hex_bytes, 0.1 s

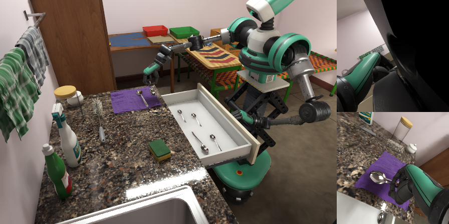R -110 600 1132, 0 99 -14, -94 -4 -33, 0, tips 18 37 107, 19 51 108, 6 45 62, -10 43 56, -22 42 50. L 363 798 1064, -88 46 9, 46 89 -5, 0, tips 18 -46 123, 20 -54 126, 5 -40 120, -13 -47 122, -27 -55 108. Base. Camera 826, -1 57 82, 100 1 0

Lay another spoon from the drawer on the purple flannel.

800800800800800800FFF800800800800800800800800800800800800800800800800800800800800800FFF80080080080080080080080080080080080080080080081E800800
